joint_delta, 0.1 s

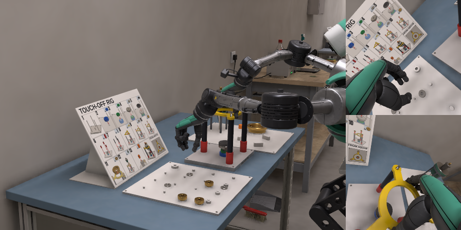R joints 119 16 -100 97 -107 95 -67, 522 5 186, 3 5 -100, 83 -56 0, 96, tips 15 -17 120, 21 110 122, 4 106 125, -12 103 122, -28 101 104. L joints 108 67 -103 108 70 -54 39, 562 254 106, 0 0 -100, -98 17 0, 25, tips 15 -27 124, 24 -66 126, 6 -67 126, -10 -40 66, -22 -39 60. Torso joints 225. Base. Camera -87 1592 587, 46 -86 -24, -88 -47 1

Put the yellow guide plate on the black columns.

R499500499500500500501499t498514503i498482505m501490502r501497501l500500500 L500500500499500500500501t500501500i500498500m500501499r500500499l500499500 B500500500
